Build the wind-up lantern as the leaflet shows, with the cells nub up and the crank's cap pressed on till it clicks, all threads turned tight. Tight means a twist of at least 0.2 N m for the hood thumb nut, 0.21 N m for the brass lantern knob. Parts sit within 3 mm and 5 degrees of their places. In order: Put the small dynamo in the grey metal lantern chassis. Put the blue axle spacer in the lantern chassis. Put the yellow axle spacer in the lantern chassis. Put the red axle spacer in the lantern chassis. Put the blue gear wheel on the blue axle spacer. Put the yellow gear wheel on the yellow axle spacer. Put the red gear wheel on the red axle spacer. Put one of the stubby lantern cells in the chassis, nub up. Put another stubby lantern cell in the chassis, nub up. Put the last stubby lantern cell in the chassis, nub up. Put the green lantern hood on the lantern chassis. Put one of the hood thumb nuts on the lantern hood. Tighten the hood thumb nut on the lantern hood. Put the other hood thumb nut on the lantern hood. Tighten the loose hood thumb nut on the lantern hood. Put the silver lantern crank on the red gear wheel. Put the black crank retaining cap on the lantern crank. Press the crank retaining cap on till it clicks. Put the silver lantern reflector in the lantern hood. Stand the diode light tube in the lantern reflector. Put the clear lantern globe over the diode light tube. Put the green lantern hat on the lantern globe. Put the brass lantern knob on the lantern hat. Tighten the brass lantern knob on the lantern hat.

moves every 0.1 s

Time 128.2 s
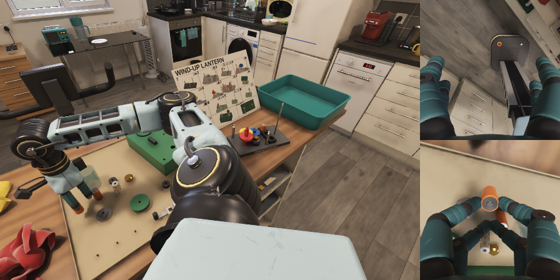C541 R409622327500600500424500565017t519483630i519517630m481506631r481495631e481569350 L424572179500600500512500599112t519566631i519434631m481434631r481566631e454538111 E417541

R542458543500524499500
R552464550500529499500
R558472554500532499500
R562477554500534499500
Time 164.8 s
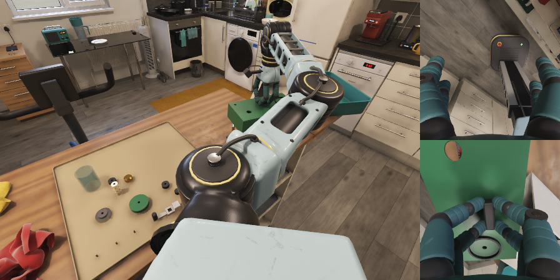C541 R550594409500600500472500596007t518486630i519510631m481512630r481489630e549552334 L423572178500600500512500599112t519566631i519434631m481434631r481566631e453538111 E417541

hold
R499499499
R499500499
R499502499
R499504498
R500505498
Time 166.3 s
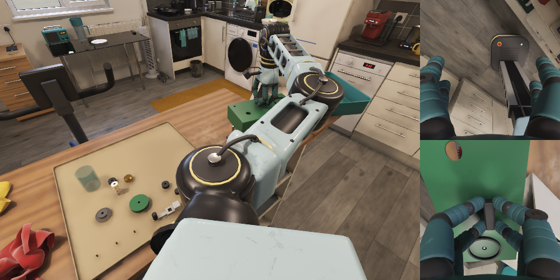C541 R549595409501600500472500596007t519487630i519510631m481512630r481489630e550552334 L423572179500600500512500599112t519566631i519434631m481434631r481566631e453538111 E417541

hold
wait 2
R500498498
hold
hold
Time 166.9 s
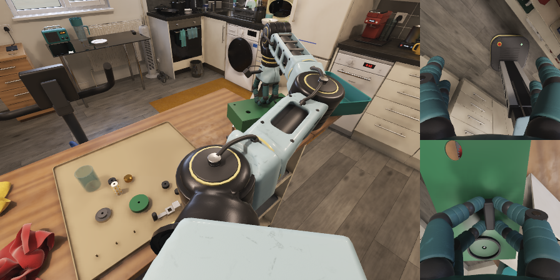C541 R549594409500600500472500596007t519487630i519510631m481512630r481489630e550552334 L423572178500600500512500599112t519566631i519434631m481434631r481566631e453538111 E417541

hold
R501499498
R502500498
R501502498
R501503498
R500505499
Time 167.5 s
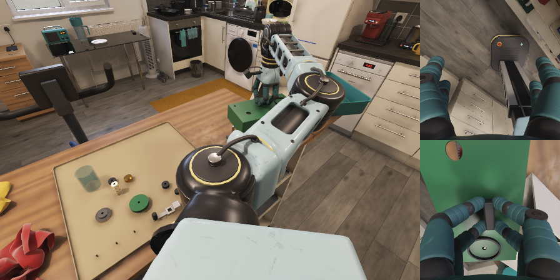C541 R550595409500600500472500596007t519487630i519510631m481512630r481489630e550552334 L423572178500600500512500599112t519566631i519434631m481434631r481566631e453538111 E417541

R501506499
R500498499
hold
hold
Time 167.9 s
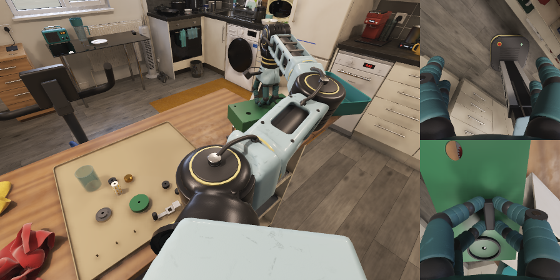C541 R550595409501600500472500596007t519487630i519510631m481512630r481489630e550552334 L423572179500600500512500599112t519566631i519434631m481434631r481566631e453538111 E417541

hold
hold
hold
R501497499
R501496499
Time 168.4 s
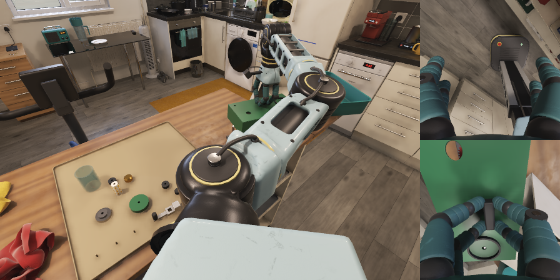C541 R550595409500600500472500596007t519487630i519510631m481512630r481489630e550552334 L423572179500600500512500599112t519566631i519434631m481434631r481566631e453538111 E417541

R501495499
hold
hold
R499498498
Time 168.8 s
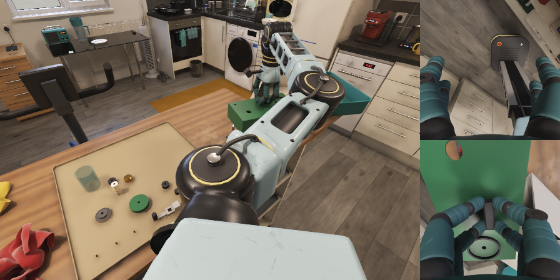C541 R550594409500600500472500596007t519487630i519510631m481512630r481488630e550552334 L423572178500600500512500599112t519566631i519434631m481434631r481566631e453538111 E417541

hold
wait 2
R501499499
R502499499
R502500500
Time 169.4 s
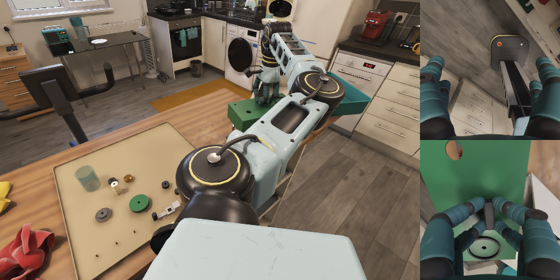C541 R550594409500600500472500596007t519487630i519510631m481512630r481488630e550552334 L423572178500600500512500599112t519566631i519434631m481434631r481566631e453538111 E417541

R501502500
R500504499
R500506499
R500506498
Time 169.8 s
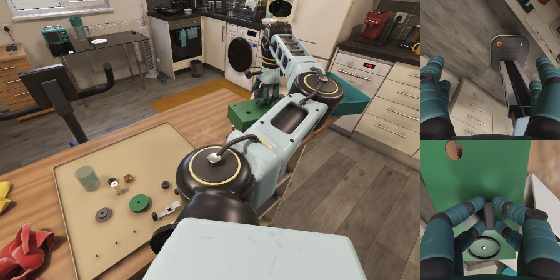C541 R550595409500600500472500596007t519487630i519510631m481512630r481488630e550552334 L423572178500600500512500599112t519566631i519434631m481434631r481566631e453538111 E417541

R500506498
R500504498
hold
R501500499
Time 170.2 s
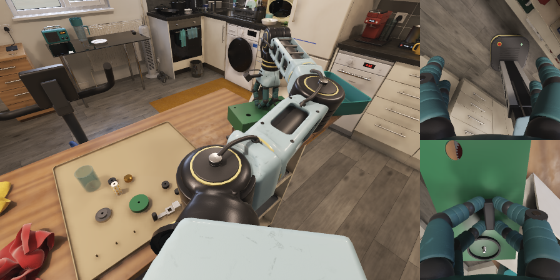C541 R550597409500600500472500596007t519487630i519510631m481512630r481488630e550553334 L423572178500600500512500599112t519566631i519434631m481434631r481566631e453538111 E417541

hold
hold
hold
R500511498500499500500
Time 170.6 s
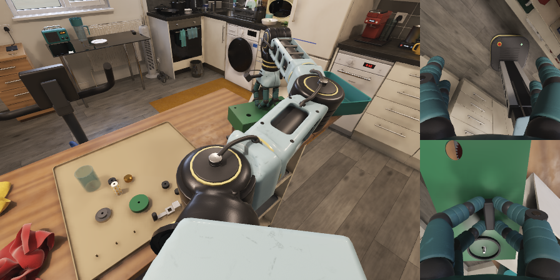C541 R550598409500600500472500596007t519487630i519510631m481512630r481488630e550553334 L423572178500600500512500599112t519566631i519434631m481434631r481566631e453538111 E417541

R500522498500498500500
R500530498
R500529498
R500520498
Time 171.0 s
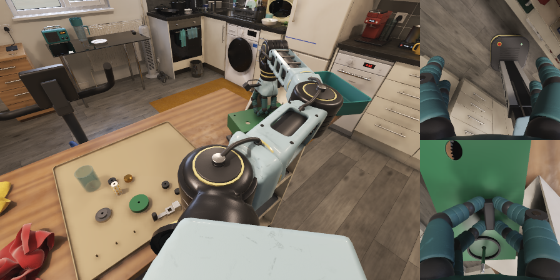C541 R550607409500600500470500595007t519487630i519510631m481512630r481488630e551556333 L423572178500600500512500599112t519566631i519434631m481434631r481566631e453538111 E417541

hold
hold
hold
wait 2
R500499500
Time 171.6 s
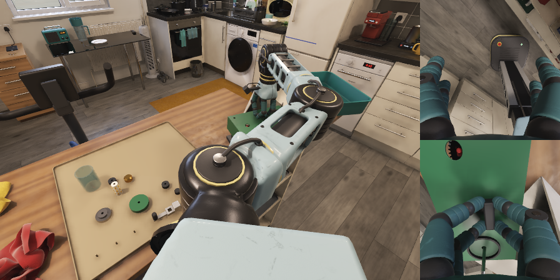C541 R550609409500600500470500595007t519487630i519510631m481512630r481488630e551557333 L423572178500600500512500599112t519566631i519434631m481434631r481566631e453538111 E417541

R501499500
R501501500
R500503499
R500505499
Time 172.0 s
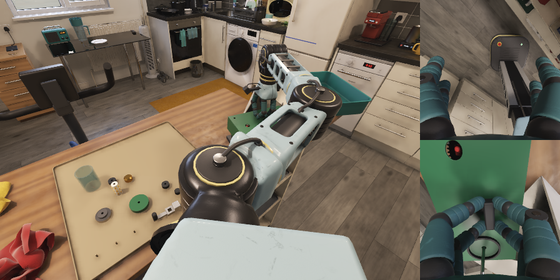C541 R550609409500600500470500595007t519487630i519510631m481512630r481488630e551558333 L423572178500600500512500599112t519566631i519434631m481434631r481566631e453538111 E417541

R500506499
R500506499
R500506499
R500505498
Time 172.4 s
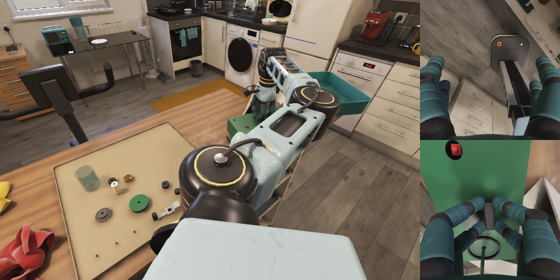C541 R550612410500600500470500595007t519487630i519510631m481512630r481488630e551559333 L423572178500600500512500599112t519566631i519434631m481434631r481566631e453538111 E417541

R500505498
R500505498
R500506499
R500506499
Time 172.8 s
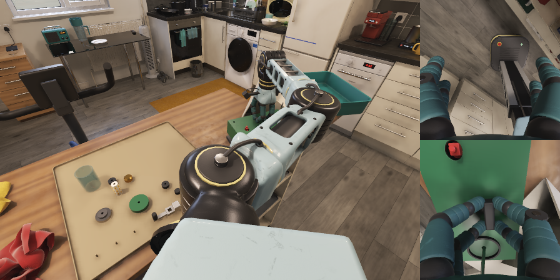C541 R550614409500600500470500595007t519487630i519510631m481512630r481488630e551559333 L423572178500600500512500599112t519566631i519434631m481434631r481566631e453538111 E417541

R500506499
R500498499t499522490i500465476m500463473r500534478
hold
hold
